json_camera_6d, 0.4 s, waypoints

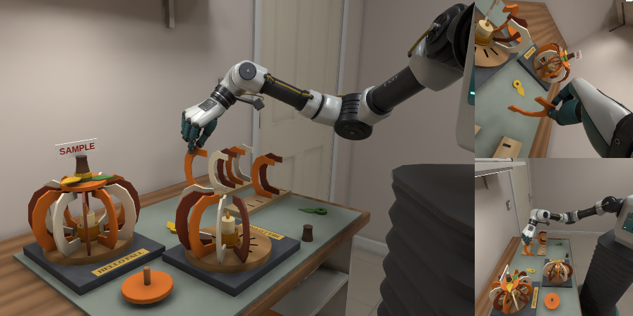R -115 -24 988, -32 86 39, -65 10 -75, 0, tips 15 39 125, 16 54 126, 7 44 65, -10 41 59, -21 41 53. Base. Camera 422, 1 -97 -25
{"arm": {"position": [-0.115, -0.024, 0.988], "rotation": [0.684, 0.500, -0.531, -0.654, 0.096, -0.751], "gripper": 0.000, "thumb": [0.015, 0.039, 0.125], "index": [0.016, 0.054, 0.126], "middle": [0.007, 0.044, 0.065], "ring": [-0.010, 0.041, 0.059], "little": [-0.021, 0.041, 0.053]}, "base": [0.000, 0.000, 0.000]}

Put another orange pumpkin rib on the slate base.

{"arm": {"position": [-0.096, 0.011, 0.851], "rotation": [0.678, 0.502, -0.537, -0.660, 0.092, -0.746], "gripper": 0.000, "thumb": [0.016, 0.047, 0.122], "index": [0.017, 0.046, 0.123], "middle": [0.007, 0.044, 0.065], "ring": [-0.010, 0.041, 0.059], "little": [-0.021, 0.041, 0.053]}, "base": [0.000, 0.000, 0.000]}
